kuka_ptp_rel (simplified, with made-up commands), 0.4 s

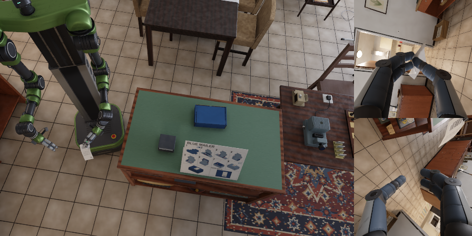R joints 7 -12 114 5 -97 -55, 453 -171 182, 48 54 -69, 45 53 72, 29, tips 0 -23 146, 12 23 147, -12 22 147. L joints -2 -17 104 37 -64 -49, 482 47 204, 67 -73 -14, -22 -1 -97, 0, tips 0 6 144, 12 -5 146, -12 -4 146. Torso joints 789. Base. Camera 1126 439 1797, -40 14 -90, 23 97 5

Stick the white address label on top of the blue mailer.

R: PTP_REL {A1 0.06, A2 0.00, A3 -0.01, A4 0.02, A5 0.01, A6 -0.06}
R: GRIP(28.7)
L: PTP_REL {A1 -0.06, A2 -0.01, A3 0.02, A4 -0.04, A5 0.03, A6 0.06}
SET_base({forward -94.4, left 37.1, turn_left -0.42})
